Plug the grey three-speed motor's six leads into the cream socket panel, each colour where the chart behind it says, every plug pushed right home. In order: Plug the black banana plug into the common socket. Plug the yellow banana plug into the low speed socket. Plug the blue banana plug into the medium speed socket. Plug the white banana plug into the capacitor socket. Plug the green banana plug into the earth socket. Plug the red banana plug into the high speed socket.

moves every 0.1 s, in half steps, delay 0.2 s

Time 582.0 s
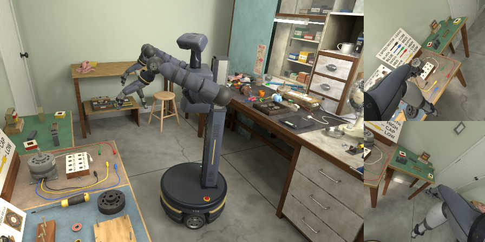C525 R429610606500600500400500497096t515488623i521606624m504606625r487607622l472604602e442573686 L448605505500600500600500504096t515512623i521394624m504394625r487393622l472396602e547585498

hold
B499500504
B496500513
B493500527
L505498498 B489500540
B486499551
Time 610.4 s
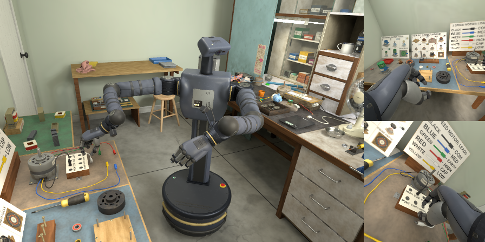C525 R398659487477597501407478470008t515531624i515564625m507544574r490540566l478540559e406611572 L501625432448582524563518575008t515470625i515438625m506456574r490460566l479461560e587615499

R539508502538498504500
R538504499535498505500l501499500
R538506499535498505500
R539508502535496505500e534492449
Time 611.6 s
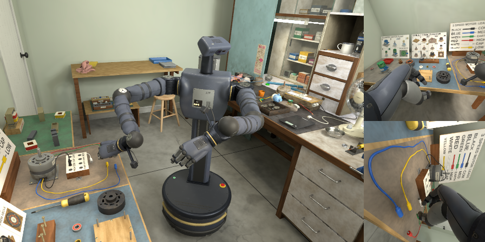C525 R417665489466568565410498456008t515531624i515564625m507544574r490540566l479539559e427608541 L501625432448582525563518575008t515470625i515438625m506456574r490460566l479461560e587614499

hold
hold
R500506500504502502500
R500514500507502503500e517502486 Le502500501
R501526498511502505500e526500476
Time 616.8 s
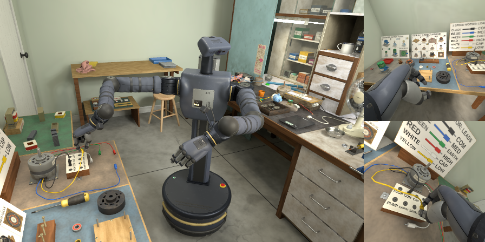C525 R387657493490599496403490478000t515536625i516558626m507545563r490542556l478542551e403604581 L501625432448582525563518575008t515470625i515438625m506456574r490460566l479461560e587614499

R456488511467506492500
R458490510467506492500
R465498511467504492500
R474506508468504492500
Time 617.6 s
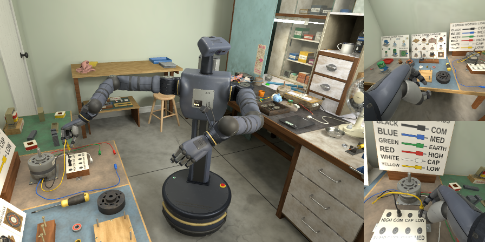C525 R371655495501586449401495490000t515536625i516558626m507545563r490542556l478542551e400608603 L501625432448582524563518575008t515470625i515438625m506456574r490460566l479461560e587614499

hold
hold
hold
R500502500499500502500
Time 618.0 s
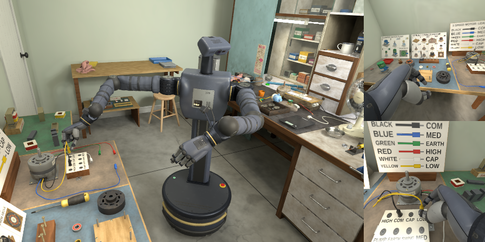C525 R371658495501582442400496492000t515536624i516558626m507545563r490543556l478542551e400609605 L501625432448582524563518575008t515470625i515438625m506456574r490460566l479461560e587614499

R501506498498500505500
R500510500498500505500
R501512498498500505500
R500512500
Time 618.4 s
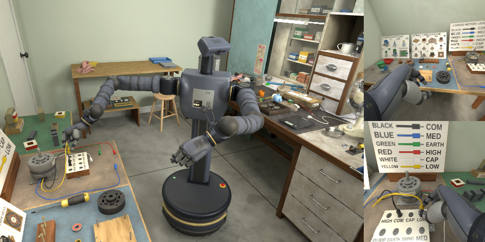C525 R371659495499581441401493492000t515536624i516558626m507545563r490543556l478542551e400609605 L501625432448582524563518575008t515470625i515438625m506456574r490460566l479461560e587614499

R502512501
R500510500
R500508500
R500506500500500500500t501513496i502489496
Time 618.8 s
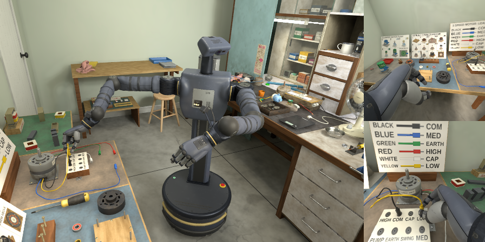C525 R371662495498580441401491492000t515536624i516558626m507545563r490543556l478542551e400610605 L501625432448582524563518575008t515470625i515438625m506456574r490460566l479461560e587614499

Rt501515495i502486495
Rt502517494i503484494
Rt502518493i503482493
R499506502t503523490i504477490
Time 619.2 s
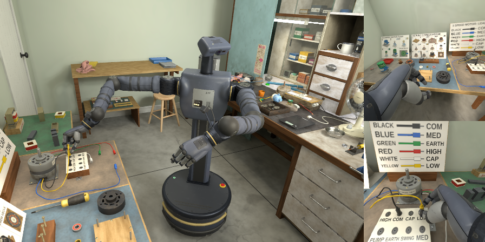C525 R371662495498580440401491492000t515537624i516558626m507545563r490543556l478542551e400610605 L501625432448582524563518575008t515470625i515438625m506456574r490460566l479461560e587614499

R499508502500500504500t504532485i506468484
R499512502499500508500t504532484i506467483
R500512500499500506500i505467482
R499512502502500505500
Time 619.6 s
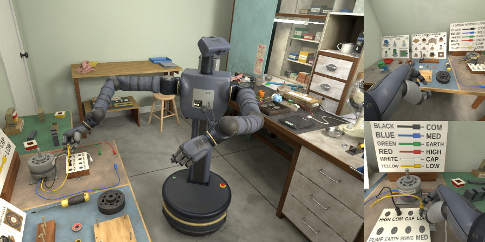C525 R371662495496580440401489492000t515538624i517558626m507545563r490543556l478542551e400610605 L501625432448582524563518575008t515470625i515438625m506456574r490460566l479461560e587614499

R499510502501500507500
R499510502499502506500
R497514501501502507500
R498518499501500512500
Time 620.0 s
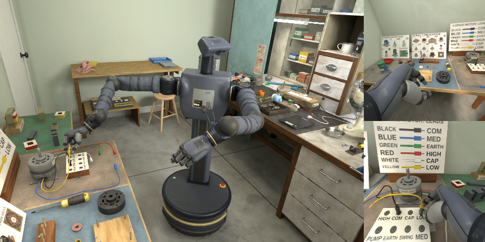C525 R371663495492579439402484492000t515538624i516558626m507545563r490543556l478542551e400610605 L502625432448582524563518575008t515470625i515438625m506456574r490460566l479461560e587614499

R499522502501500513500
R499524502501500512500
R500528500500500509500
R500532500500500509500e498502484
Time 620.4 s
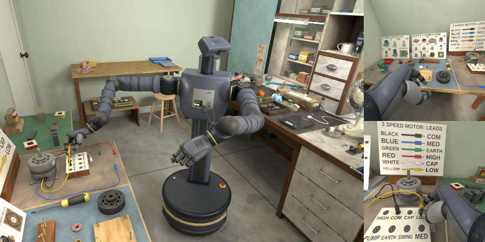C525 R372664495485578439403475492000t518539623i516559626m507545563r490543556l478542551e400611604 L502625432448582524563518575008t515470625i515438625m506456574r490460566l479461560e587614499

Rt500530486i507466482e499498487
hold
Rt498528486
hold
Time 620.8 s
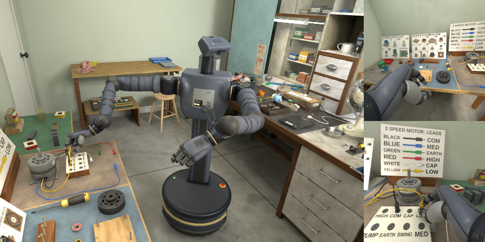C525 R372666495481576438405470492000t519540623i516560626m507545563r490543556l478542551e400611603 L502625432448582524563518575008t515470625i515438625m506456574r490460566l479461560e587614499

R496520498t498522490i505472487
R498512499503500499500t499508497i501490497
R499504502500500500500t500499500i500501500
R498502499t500498500i499501500
Rt500497500i500502499
Rt500496500i500503499
R499498502t498494500i500503499m500498503r500500503l501498502
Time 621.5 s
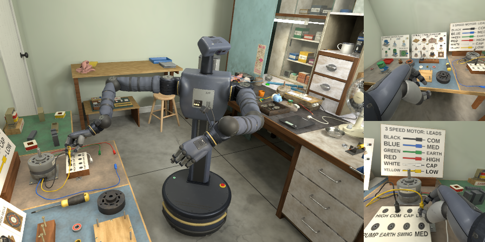C525 R372666495481576438405470492000t519538623i515562626m507545563r490543556l478542551e400611603 L501625432448582524563518575008t515470625i515438625m506456574r490460566l479461560e587614499

R502494505502500501500t497494501i500501500m500499504r500499504l500499503
R505486509506500501500t497496501m500499507r500498507l501498506
R509476515511498500500i500499500m500500504r500499504l500499505
R512470518514498502500t499499500r500500504l500499502
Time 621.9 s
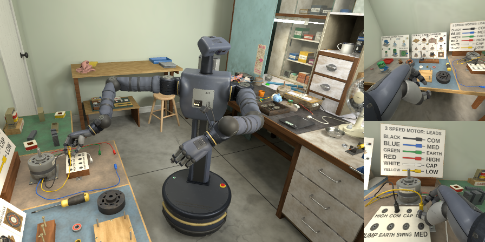C525 R372665496481576438405470492007t518532624i515565625m507544565r490542558l478540553e400610603 L501625432448582524563518575008t515470625i515438625m506456574r490460566l479461560e587614499

R522472514521500503500t499500500i500499500m499500502r500500502l500500502
R533480504527500503500r500500502
R546488490531498503500m500500502r500500502
R555496481536498503500m500500502l500500501
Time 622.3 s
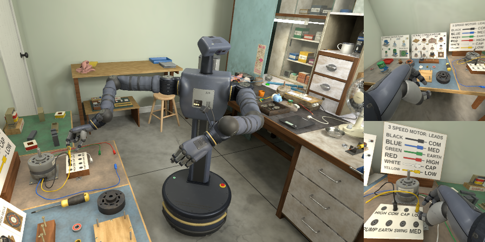C525 R375660500480583447405470488008t516530624i515564626m507544569r490541563l478539557e400609606 L501625432448582524563518575008t515470625i515438625m506456574r490460566l479461560e587614499

R557498480538500504500m500500502r500499501
R557498480538500504500m500500502r500499501l501500501
R555498479536498503500m500500502e512484424 Le500500500
R555498479536498503500m500500502
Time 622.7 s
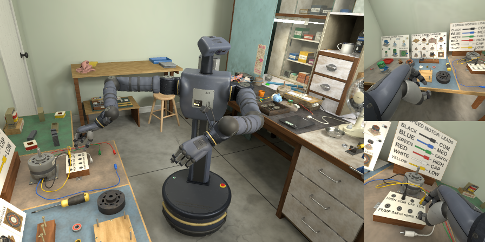C525 R386659498478593470406471480008t515530624i515564626m506543572r490541565l478539559e400608595 L501625432448582524563518575008t515470625i515438625m506456574r490460566l479461560e587614499

R556500481536500503500
R557502480536500503500
R555502479537498506500
R557504480538498504500
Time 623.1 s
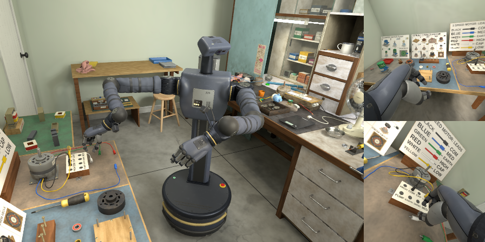C525 R398659494476597496407476471008t515530624i515564626m506543574r490540566l479539559e404605578 L501625432448582524563518575008t515470625i515438625m506456574r490460566l479461560e587614499

R557506480536498503500e541490422
R557506480536498503500e548488423
R557506480536500503500e554490423
R557506480535500505500e563482423
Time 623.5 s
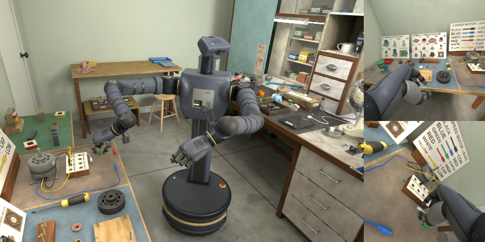C525 R411660491473594523408483464008t515530624i515564626m506543574r490540566l479539559e412604560 L501625432448582524563518575008t515470625i515438625m506456574r490460566l479461560e587614499

R552508482535498505500e567476429
R547510484536498503500e571478433
R534518487534498502500e567490442
R521526492531498503500
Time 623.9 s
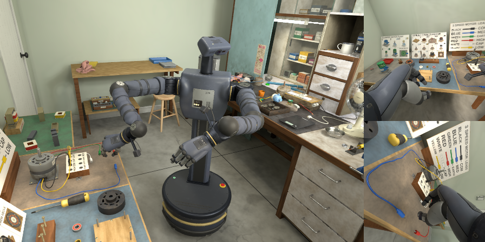C525 R423661487470583548409490460008t515530624i515564626m506543574r490540566l479539559e425600543 L501625432448582524563518575008t515470625i515438625m506456574r490460566l479461560e587614499

R509524495523498503500
R501518498513500501500
R500508500506500501500
hold
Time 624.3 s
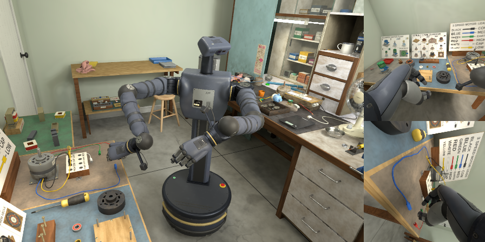C525 R428665486468569565410498457008t515530624i515564626m506543574r490540566l479539559e437601534 L501625432448582524563518575008t515470625i515438625m506456574r490460566l479461560e587614499

hold
hold
R500508500504500502500
R500516500507502503500
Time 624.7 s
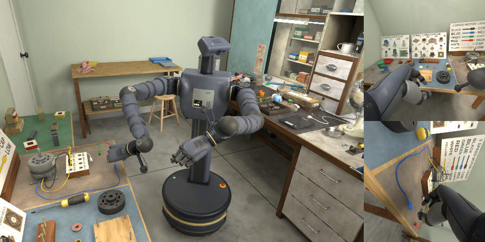C525 R428666486467567567410499457008t515530624i515564626m506543574r490540566l479539559e438602533 L501625432448582524563518575008t515470625i515438625m506456574r490460566l479461560e587614499

R500524500511502505500
R501530498513502506500
R501532498
R502528501504500502500
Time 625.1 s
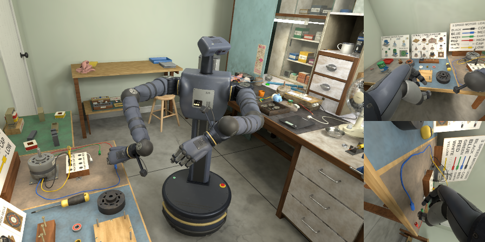C525 R428669486467562571409499458008t515530624i515564626m506543574r490540566l479539559e441605531 L501625432448582524563518575008t515470625i515438625m506456574r490460566l479461560e587614499

R500520500
R500514500
R500510500
R500506500
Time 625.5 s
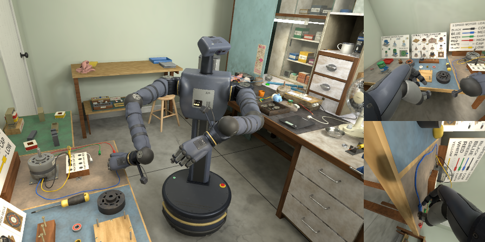C525 R428675486466558574409499459008t515530624i515564626m506543574r490540566l479539559e445610529 L501625432448582524563518575008t515470625i515438625m506456574r490460566l479461560e587614499

hold
hold
Rt500505500i500494500
hold
Rt501505500i501493500
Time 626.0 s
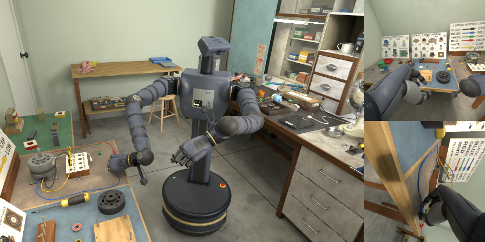C525 R428676486466559574409499459008t514530624i515564626m506543574r490540566l479539559e445611529 L501625432448582524563518575008t515470625i515438625m506456574r490460566l479461560e587614499

Rt500505500i501491499
Ri501491499
Rt500501499i501494498
Rt501506498i502490497m500500498r500500499l500500499
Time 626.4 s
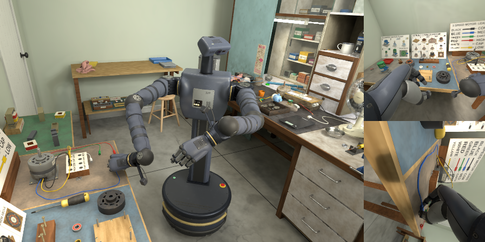C525 R428676486466559573409499459001t515535625i515560627m506543574r490540566l479539559e445611529 L501625432448582524563518575008t515470625i515438625m506456574r490460566l479461560e587614499

Rt502509497i502488496m500500497r500500497l500500497
Rm500500497
Rt501510497i502488496m500500497r500500497
Rm500500497r500500497l501500498
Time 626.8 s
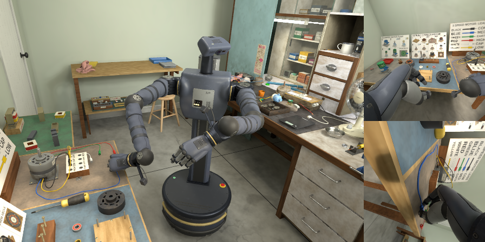C525 R428676486466559573409499459000t515536624i516558627m506543573r490540565l479539558e445611529 L501625432448582524563518575008t515470625i515438625m506456574r490460566l479461560e587614499

Rt501509497m500500497l501501498
Rm500500497r500500497l500501498
Rm500500497r500500497l500500498
hold
